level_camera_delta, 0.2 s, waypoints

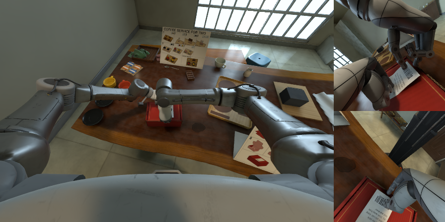R 4 640 370, 0 91 41, 0 41 -91, 7, tips 16 34 134, 16 67 135, 7 47 80, -11 43 72. L -5 658 455, 25 97 1, -97 25 -3, 0, tips 22 -47 87, 19 -50 134, 7 -47 80, -11 -44 72. Base. Head 0 57. Camera 755, 0 84 54, 100 0 0

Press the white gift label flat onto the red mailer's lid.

R505493494502500500501t500500500i500500500m500500500r500500500 L495510499500500501500t501500500i502508497m500500500r500500500 B500500500 E501500
